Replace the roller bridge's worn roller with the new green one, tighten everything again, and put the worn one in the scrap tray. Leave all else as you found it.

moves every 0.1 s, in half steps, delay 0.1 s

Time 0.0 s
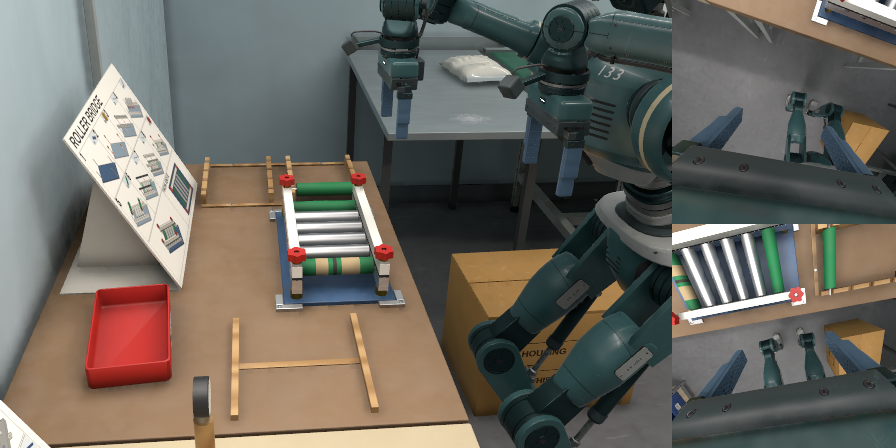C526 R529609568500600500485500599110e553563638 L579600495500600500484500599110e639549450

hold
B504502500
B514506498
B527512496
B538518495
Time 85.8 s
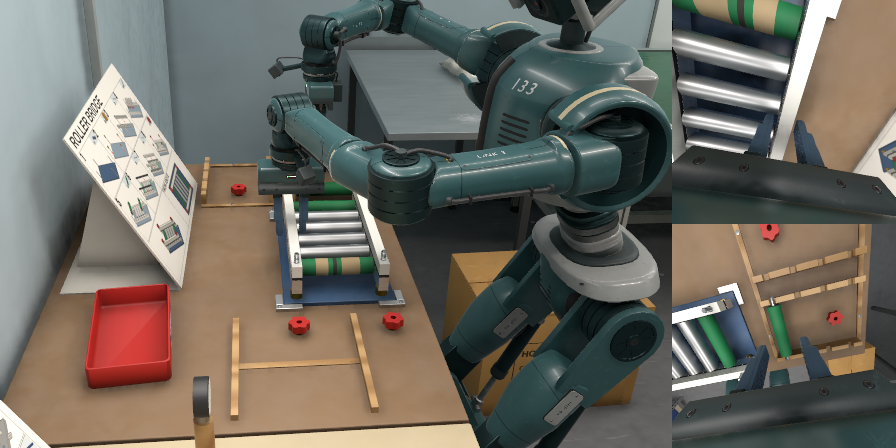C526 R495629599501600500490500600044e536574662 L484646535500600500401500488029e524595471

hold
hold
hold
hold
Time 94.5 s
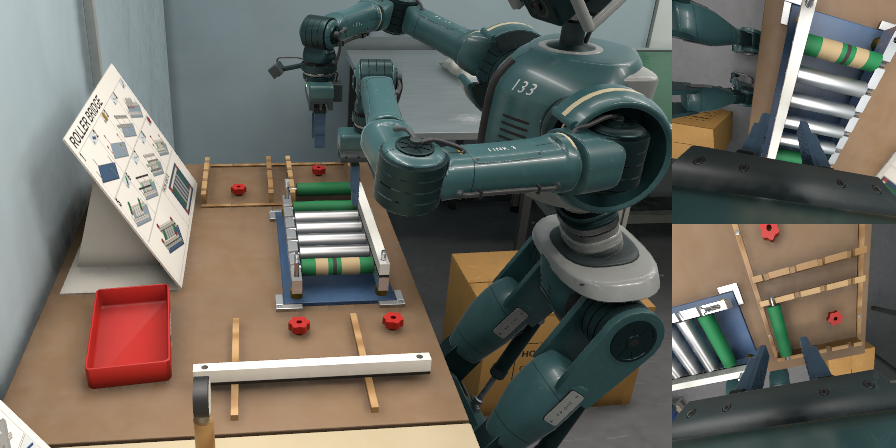C526 R495629599501600500490500600044e536574662 L518632538500600499401500488039e526588464

hold
hold
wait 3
L500516500500500500490
L500532500
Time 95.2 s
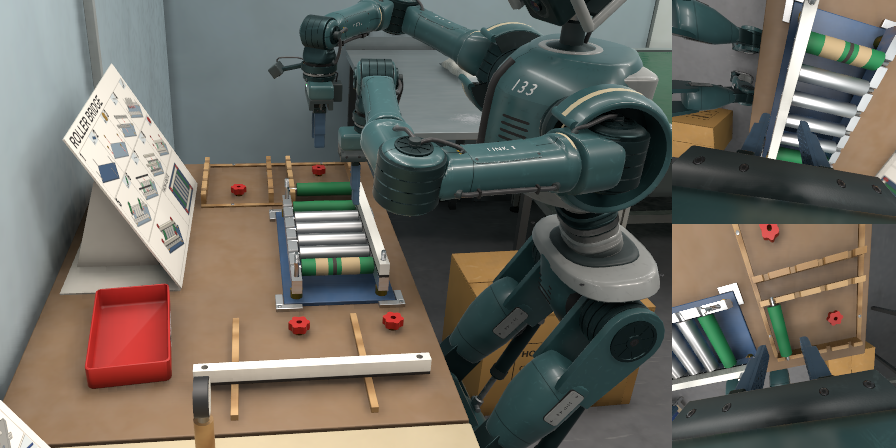C526 R495629599501600500490500600044e536574662 L518632538500600500401500488039e526589464

L500542500
L502546500
L502538500
L502524500
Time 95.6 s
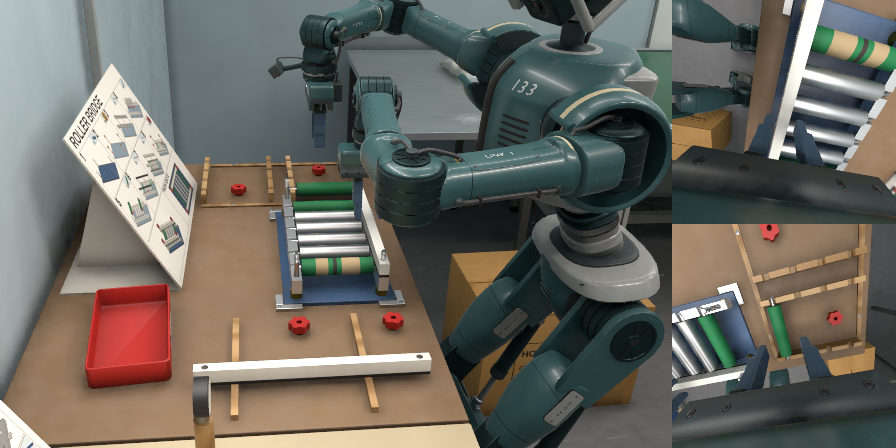C526 R495629599501600500490500600044e536574662 L518641538500600500401500488029e526592464

L500512500
L500504500
hold
hold
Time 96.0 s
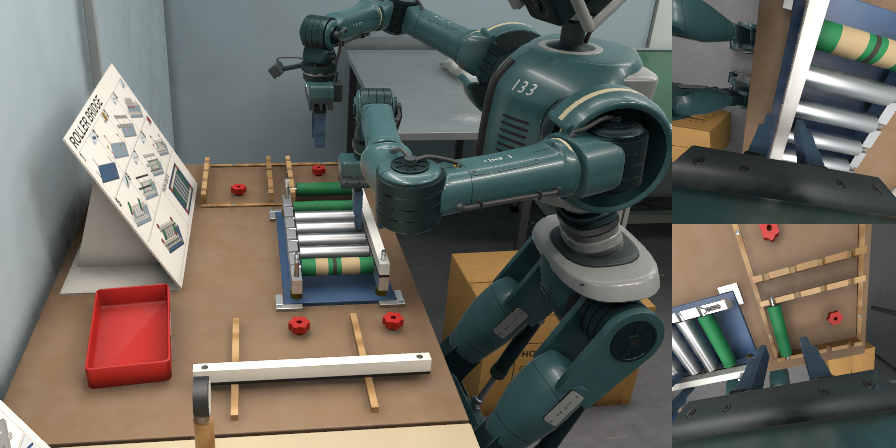C526 R495629599501600500490500600044e536574662 L519644538500600500401500488029e526594464

L500502500
L500506500
L500508500
L500508500
L500508500
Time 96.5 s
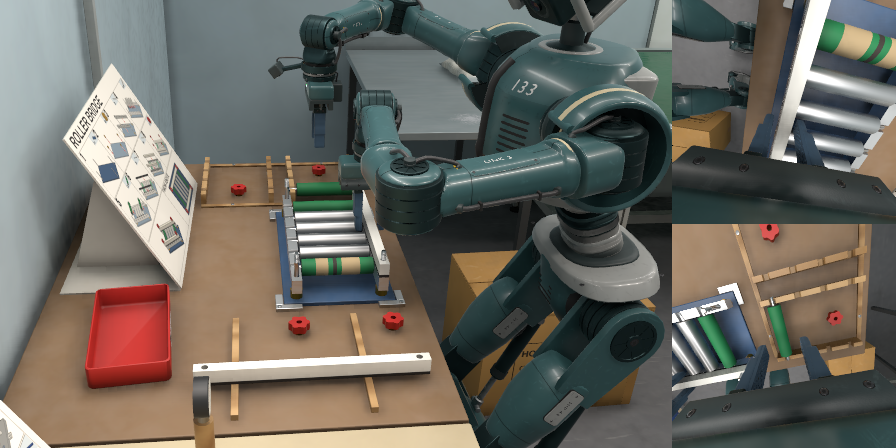C526 R495629599501600500490500600044e536574662 L519645538500600500401500488029e526595464

L500508500
L500510500
L500498498
hold
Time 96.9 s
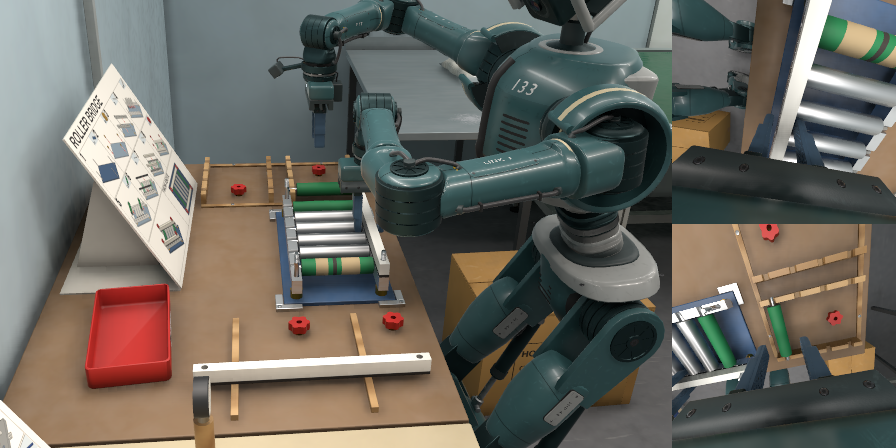C526 R495629599501600500490500600044e536574662 L518646539500600500401500488029e526595464

hold
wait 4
L500500500500500500471
hold
hold
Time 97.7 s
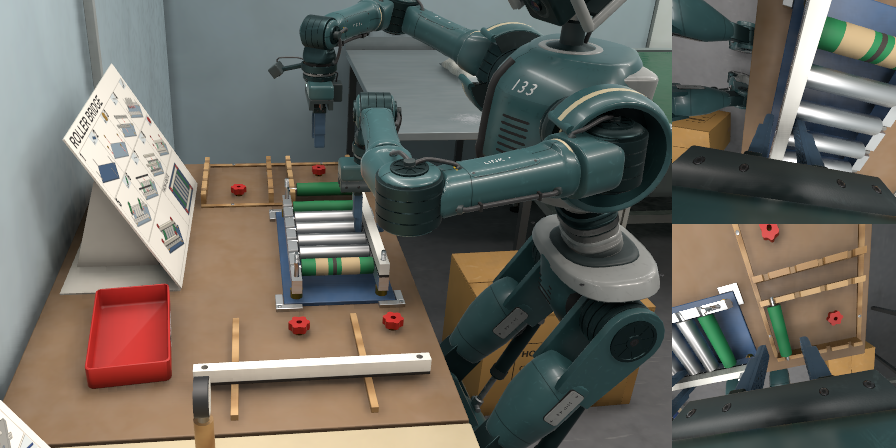C526 R495629599501600500490500600044e536574662 L518646538500600500401500488027e526595464

hold
hold
hold
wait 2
L502482500
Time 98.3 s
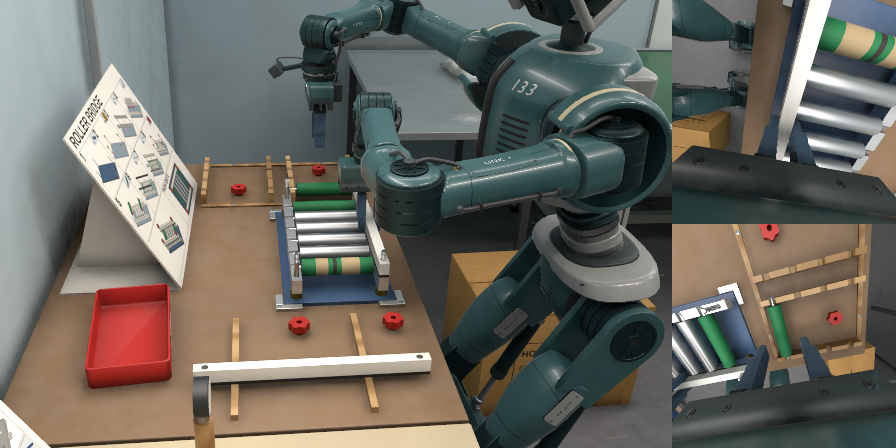C526 R495629599501600500490500600044e536574662 L518646538500600500401500488015e526595464

L502464500
L500452500
L500444500
L500442496
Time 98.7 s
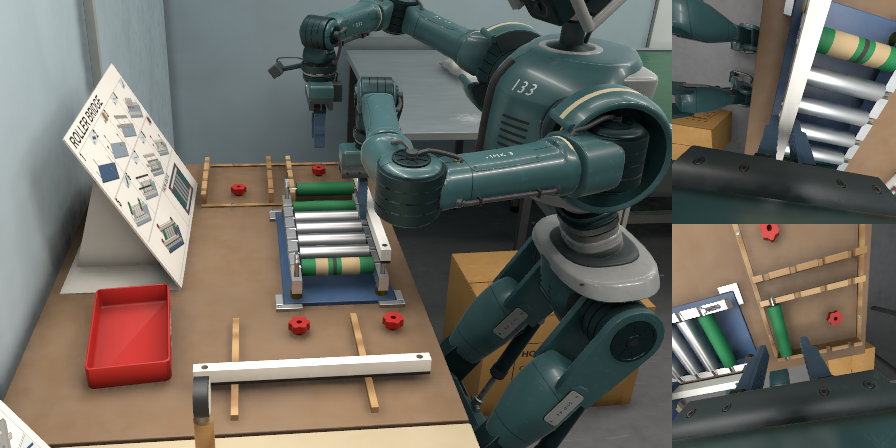C526 R495629599501600500490500600044e536574662 L519638538500600500401500488015e526592464

L499448488
L501464460
R500500496 L505482431
R502500474 L506492409
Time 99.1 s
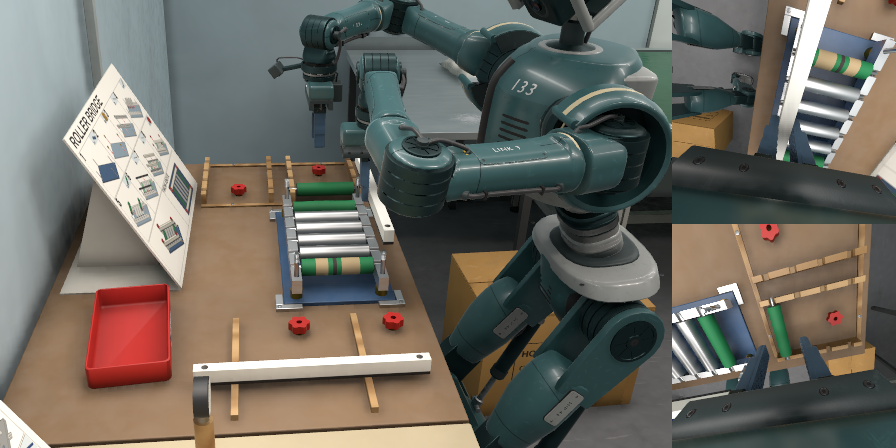C526 R495629600501600500490500600044e536574662 L519628532500600500401500489015e527586461

R504502450 L507498399
R509504423 L509500395
R509504407 L509500397
R511504397e445482426 L507500397
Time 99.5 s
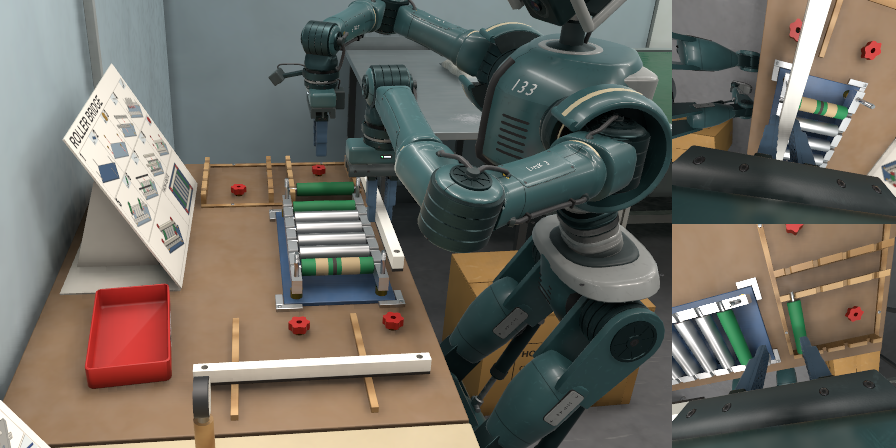C526 R497630587501600501490499599044e530573655 L521628510500600500401500489015e538588441

R510504393e448482421 L507500397
R510504393e452486415 L509500397
R510506393e458490413 L507500397500500500500
R512506393 L507498397
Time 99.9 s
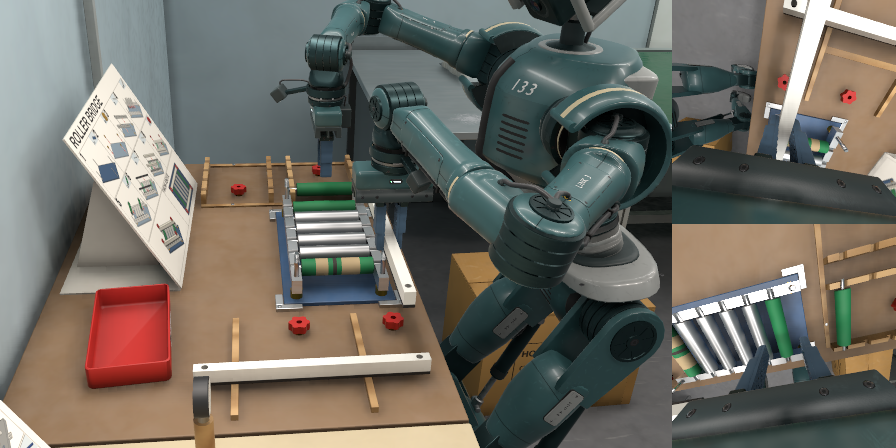C526 R499631563501600501490499600044e519570637 L523628487500600500401500489015e557589425

R512504393 L507498397
R511504395 L507500397
R511506395 L507500397
R511508395 L505498405
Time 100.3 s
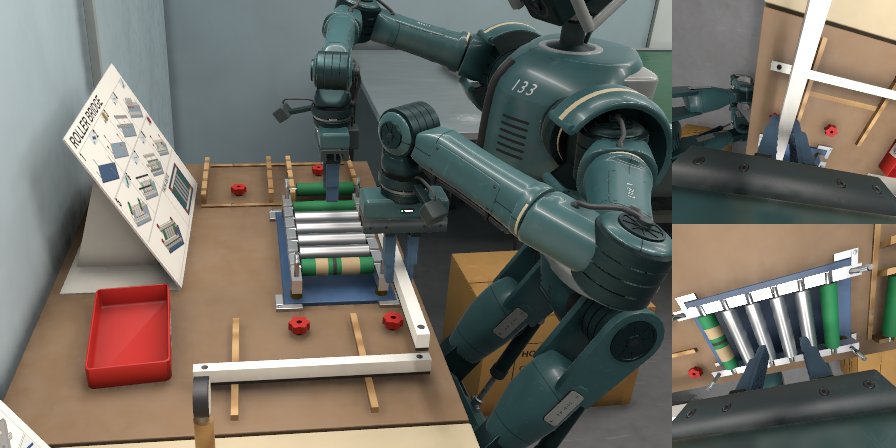C526 R502632540501600501490499600044e512569616 L525628464500600500401500489015e577590415

R511508395 L506498415
R509510403e505502407 L505500435
R508512417 L503500456
R506510437 L500498478
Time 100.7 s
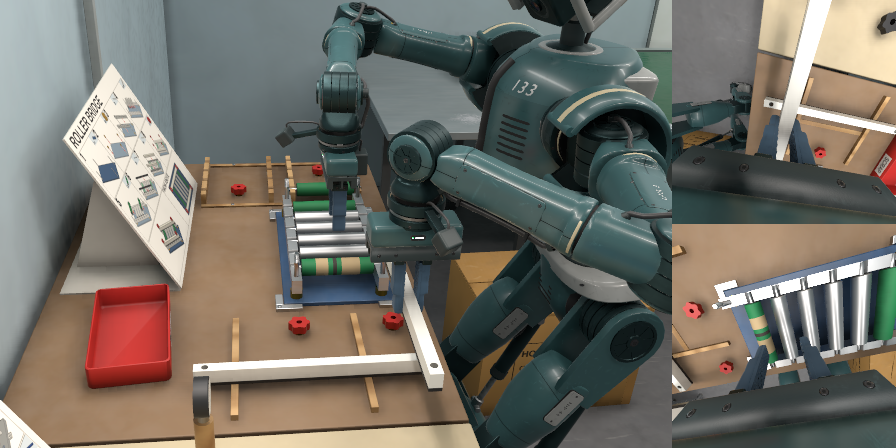C526 R504634518500600501490499600044e511570593 L526628447500600500401500489015e590589413

R503508460
R501504480
hold
hold
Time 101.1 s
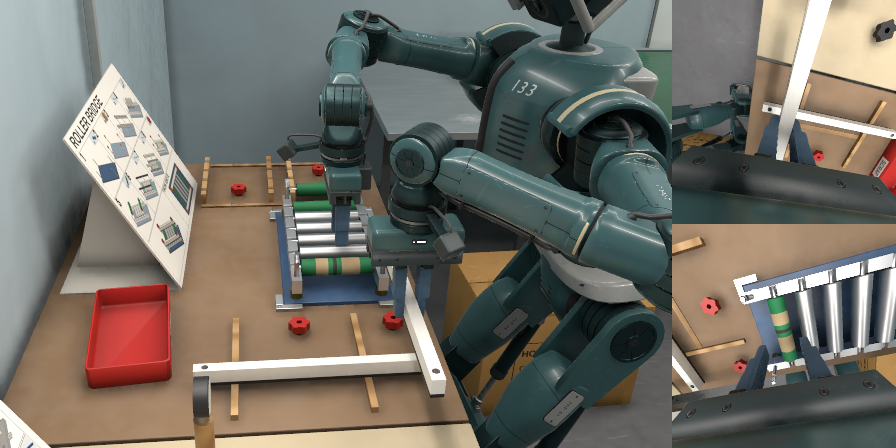C526 R505635510500600501490499600044e513572583 L526628446500600500401500489015e592589413

hold
L500500500
hold
R498498502
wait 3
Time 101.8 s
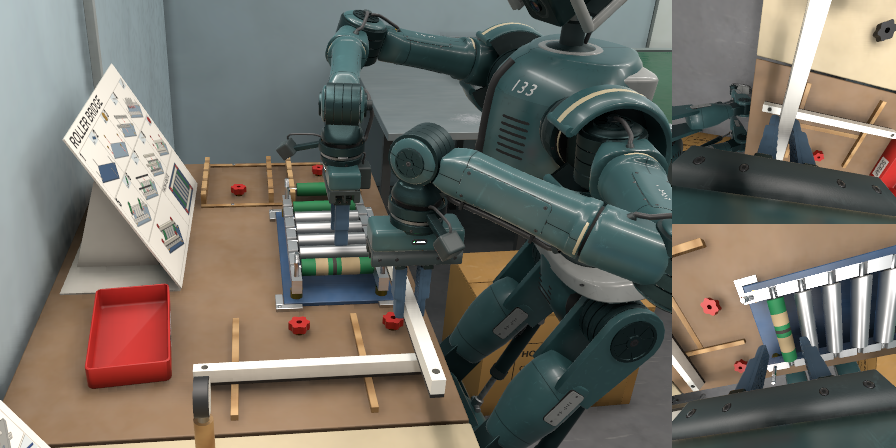C526 R505635510500600501490499600044e513572584 L526628446500600500401500489015e592589413

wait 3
R498520500498500500491
R498540500
R498546500
R498542498
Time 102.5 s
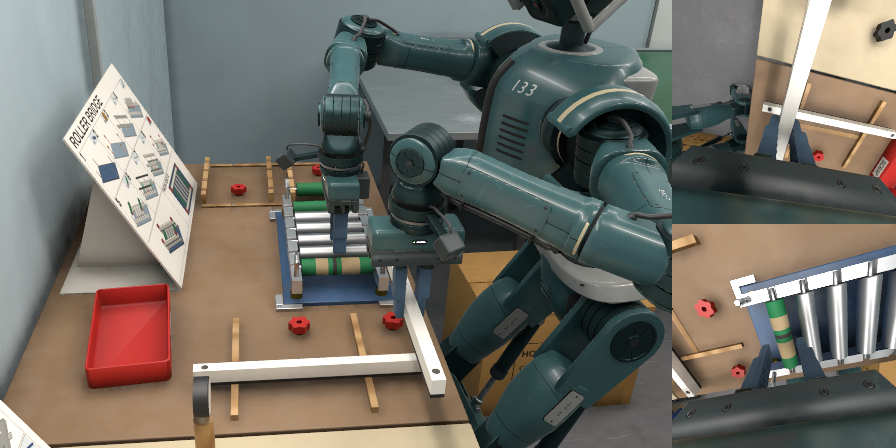C526 R504641510500600500490500600035e512574584 L526628446500600500401500489015e592589413

R498538500
R500534500
R500526500
R500520500
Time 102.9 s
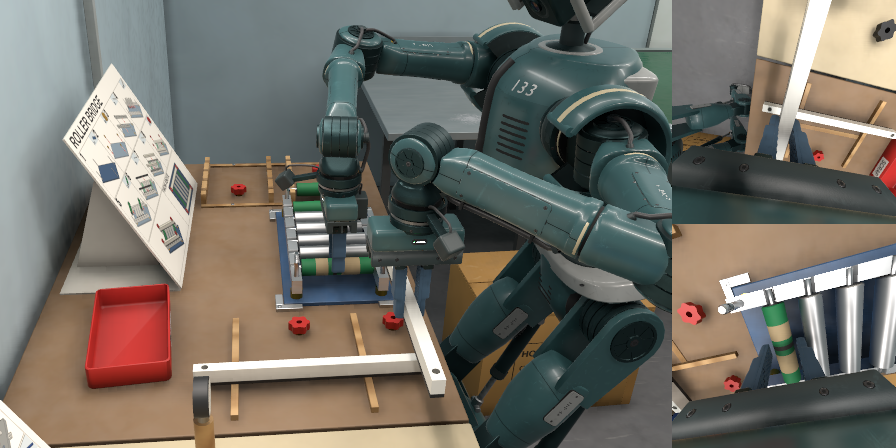C526 R504649510500600500490500599035e512579583 L526628446500600500401500489015e592589413

R500512500
hold
hold
R500498500500500500487
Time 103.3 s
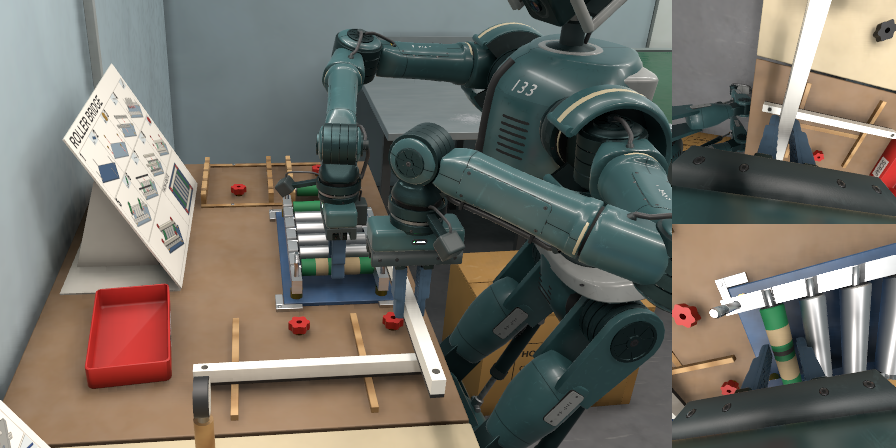C526 R504651510500600500490500599035e512580583 L526628446500600500401500489015e592589413

hold
R500500500
hold
hold
R502500500500500500493
R502500500500500500504
hold
R500500500
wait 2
R500482500
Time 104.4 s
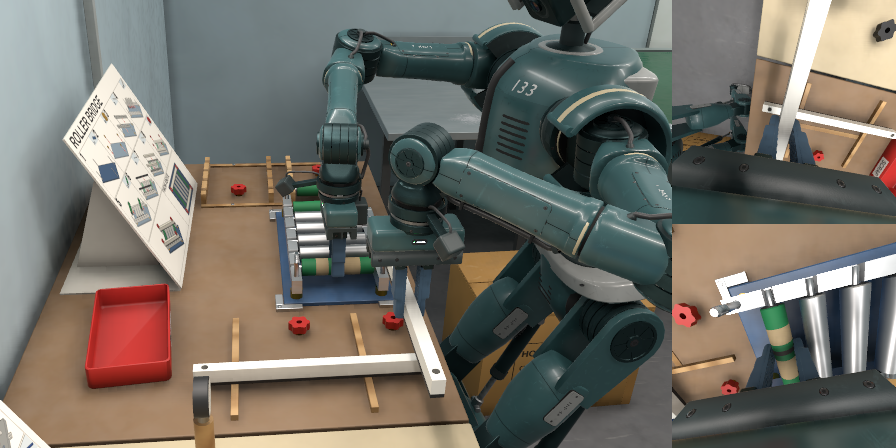C526 R504651510500600500490500599027e512580583 L526628446500600500401500489015e592589413

R500462500
R500440500
R500428504
R498432526
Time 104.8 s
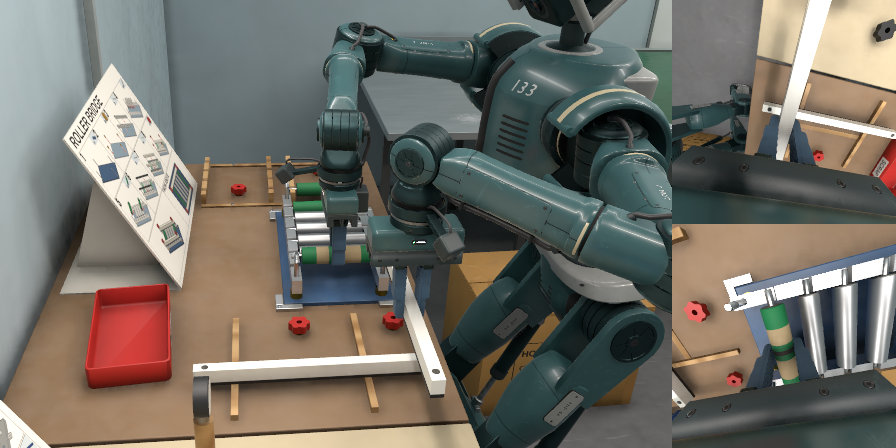C526 R504643510500600500490500599027e512576584 L526628446500600500401500489015e592589413

R496446552
R495470577
R495490593
R493498599e501488596
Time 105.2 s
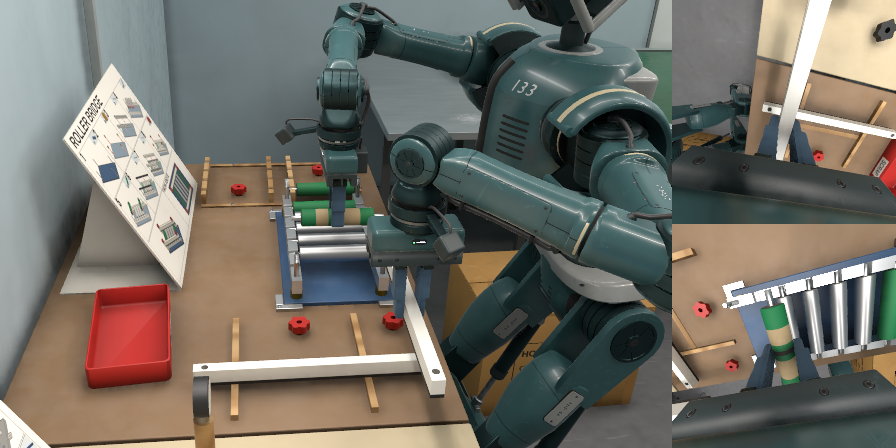C526 R503632520500600499490501600027e511570595 L526628446500600500401500489015e592589413

R493500601
R493500601
R493500601
R493500601
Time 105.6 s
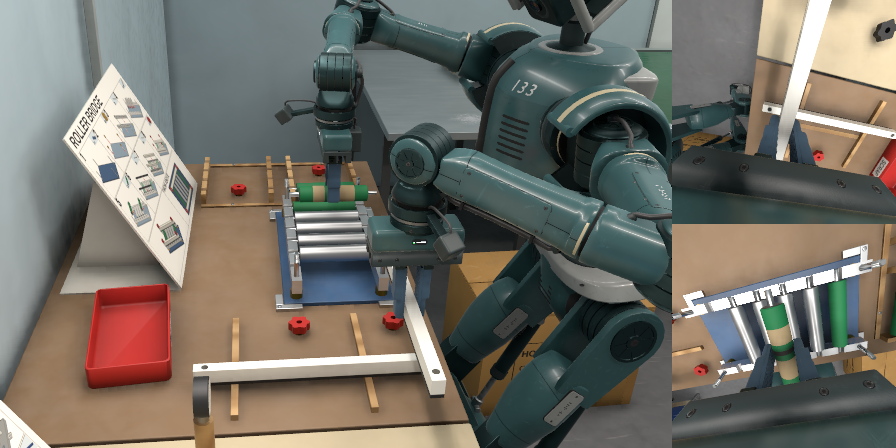C526 R502632542500600499490501599027e512569616 L526628446500600500401500489015e592589413

R493500601
R493500601e536504588
R493500599502498500500e542502583
R493500599e546508579
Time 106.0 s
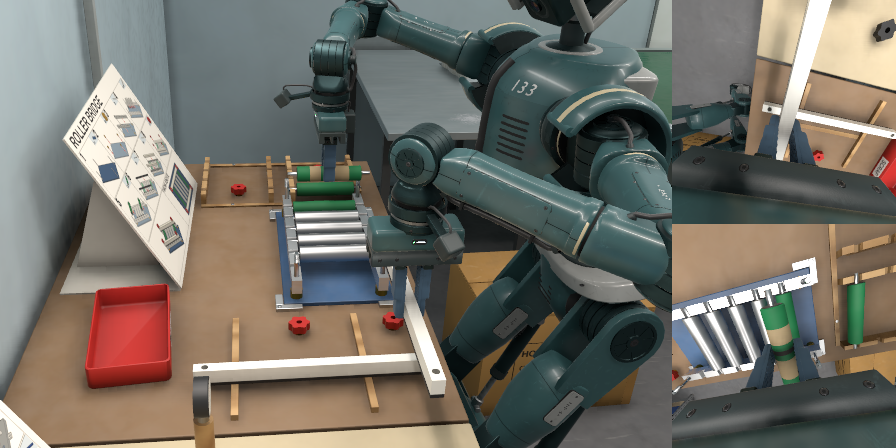C526 R500632567500600499490501599027e521571642 L526628446500600500401500489015e592589413

R493500601e552512579
R495500599
R495506597
R492526591
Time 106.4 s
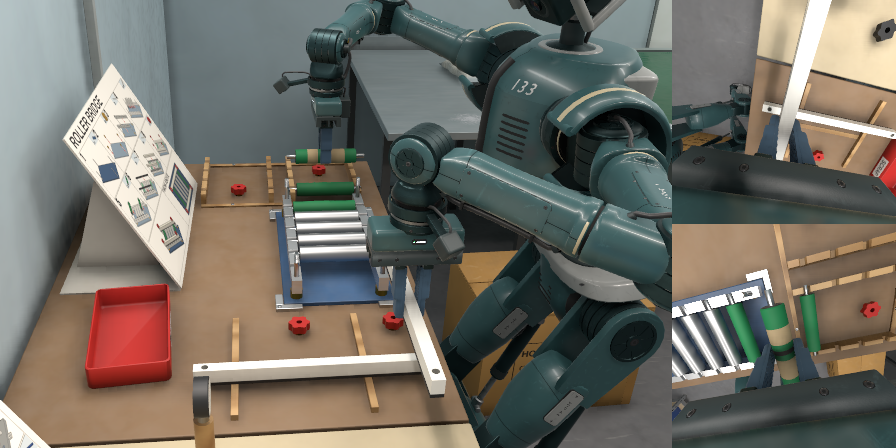C526 R499632586500600499489501599027e529573655 L526628446500600500401500489015e592589413

R494548581
R495556567
R496552552
R497540538
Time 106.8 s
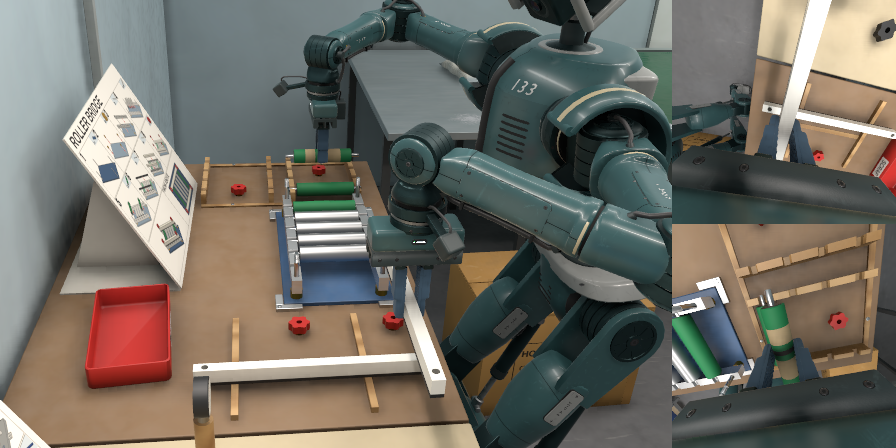C526 R497641604501600500489501599027e540580665 L526628446500600500401500489015e592589413

R498526524
R501512512
hold
hold
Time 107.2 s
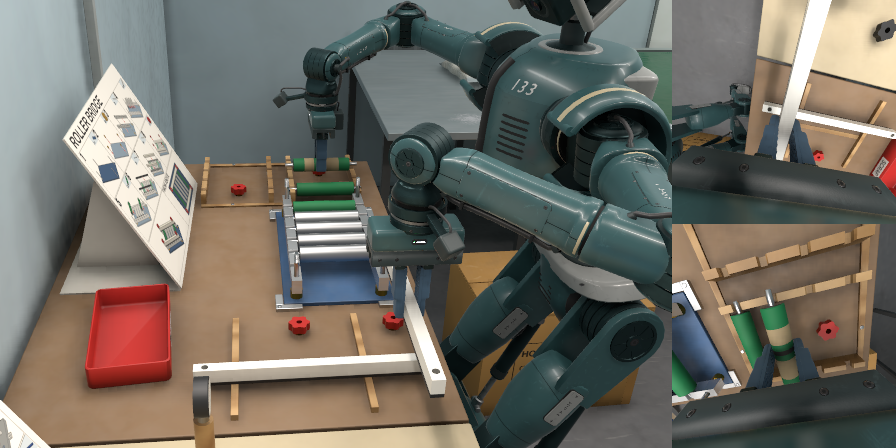C526 R497647610501600500489500599027e543583668 L526628446500600500401500489015e592589413

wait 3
R500500498
hold
hold
R500498500
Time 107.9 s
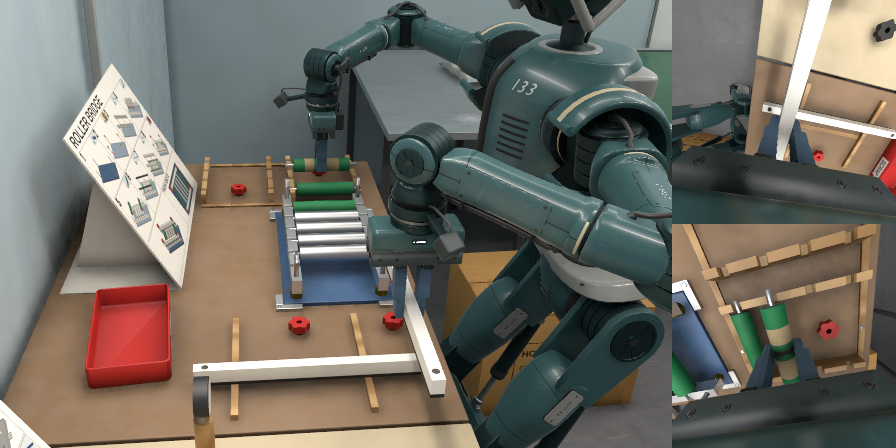C526 R497647610501600500489500599027e543583668 L526628446500600500401500489015e592589413

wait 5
R504512498
R506526498e498500498
R506528500
R504520500500502502500
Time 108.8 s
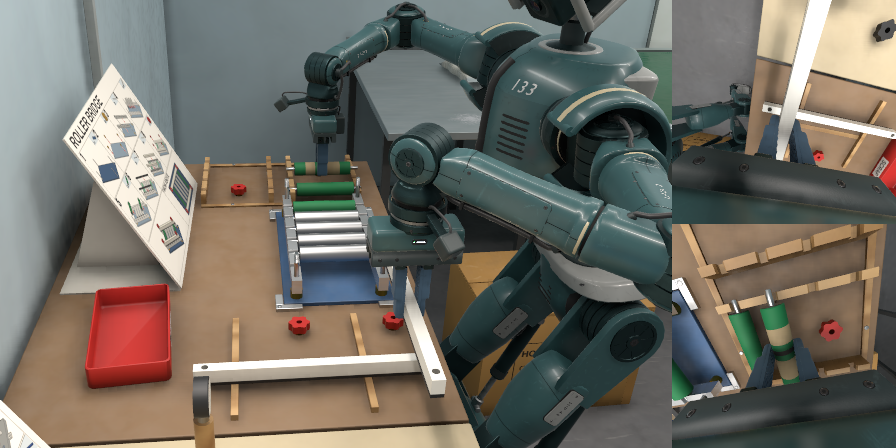C526 R498650609501600500489500599027e543583668 L526628446500600500401500489015e592589413

R504512500
hold
hold
R500500500
R500504500
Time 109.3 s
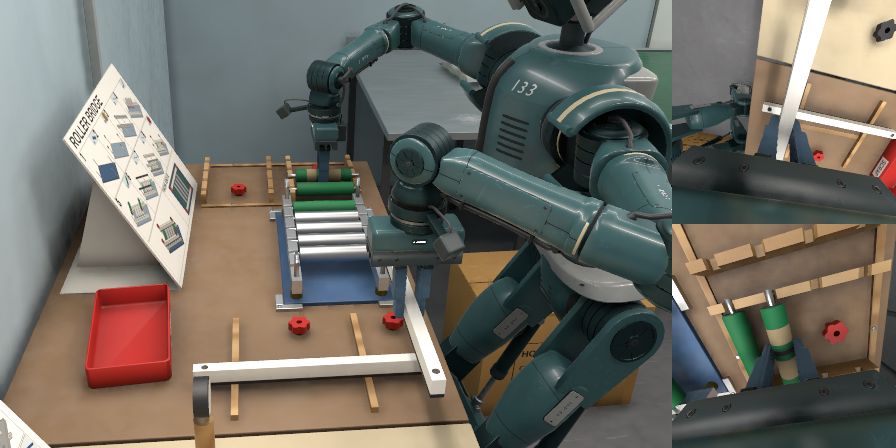C526 R498653609500600500490500599027e543584668 L526628446500600500401500489015e592589413

R500508500
R500510500
R500508500
R500498500
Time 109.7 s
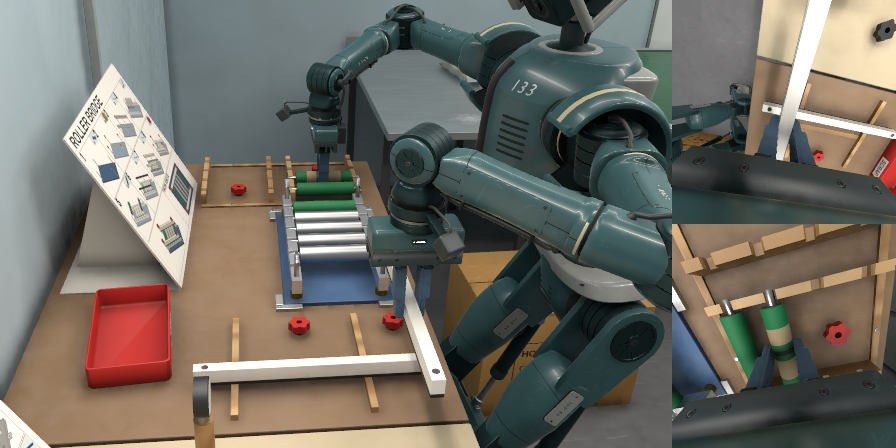C526 R498655609500600500490500599027e542584668 L526628446500600500401500489015e592589413

hold
hold
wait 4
R500502500
R500506500
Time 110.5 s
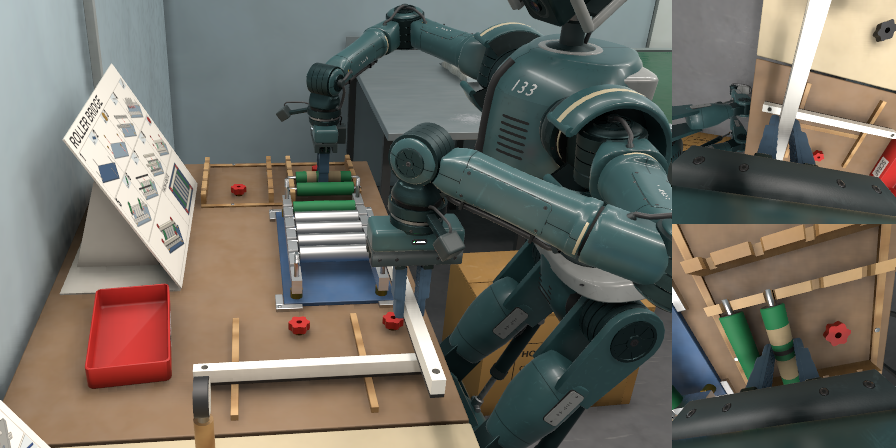C526 R498655609500600500490500599027e542584668 L526628446500600500401500489015e592589413

R500510498
R500510498
R500498500
hold
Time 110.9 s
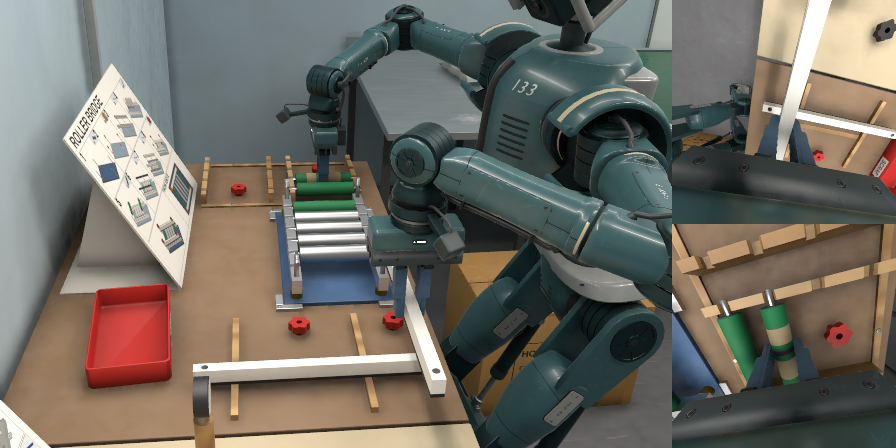C526 R498656609500600500490500599027e542584668 L526628446500600500401500489015e592589413

hold
hold
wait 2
R500500498500500500510
hold
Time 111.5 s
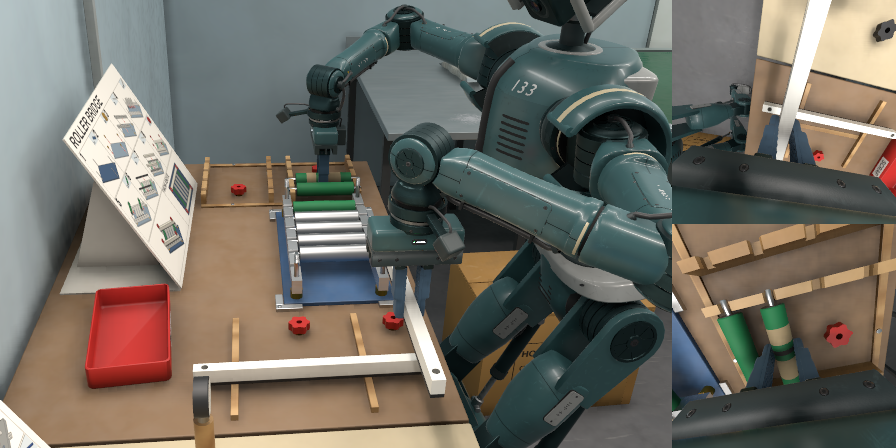C526 R498656609500600500490500599027e542585668 L526628446500600500401500489015e592589413

hold
hold
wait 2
R500484500
R502468500
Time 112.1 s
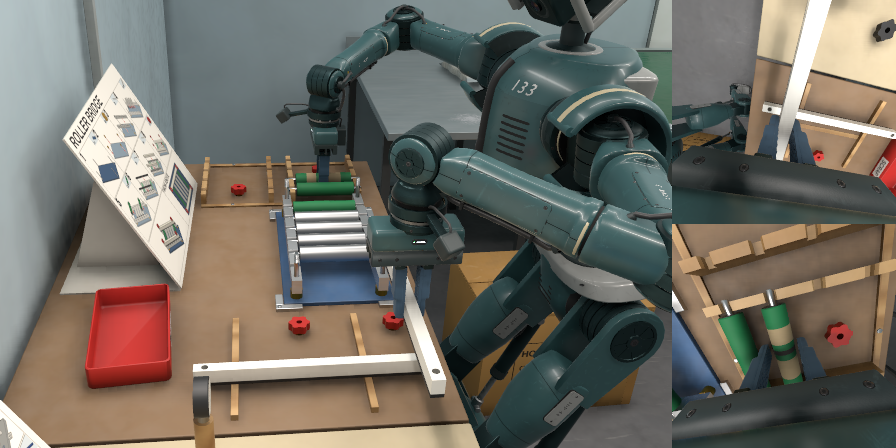C526 R498656609500600500490500599037e542585668 L526628446500600500401500489015e592589413

R503454490
R502450474
R503468458
R504490450
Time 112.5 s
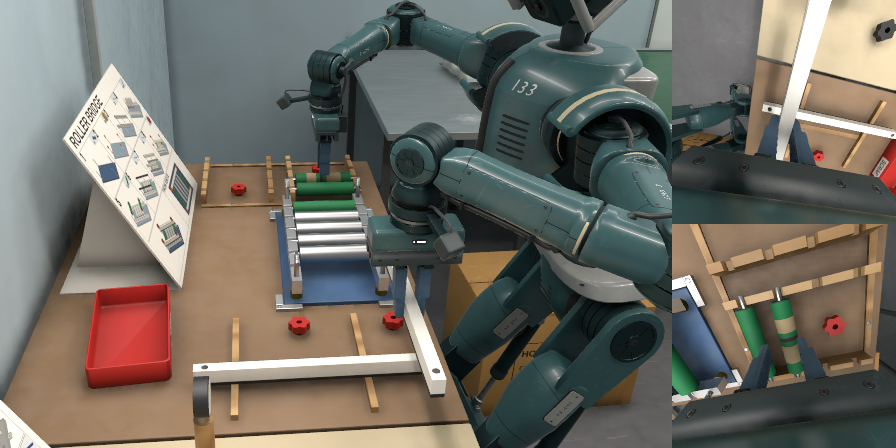C526 R499646607500600500490500599037e542582667 L526628446500600500401500489015e592589413

R505500458
R504500470
R503500484
hold
